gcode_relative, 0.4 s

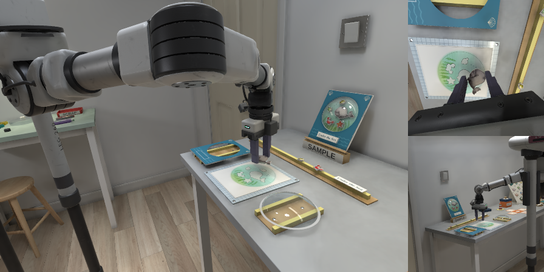R 726 136 51, 1 1 -100, 79 61 2, 41. Base. Camera 564 -495 357, 0 94 -34, 100 -3 -8

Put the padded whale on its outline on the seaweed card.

G91 G1 X-18.1 Y-18.4 Z-12.8 A0.0 B0.0 C0.0 S38.9
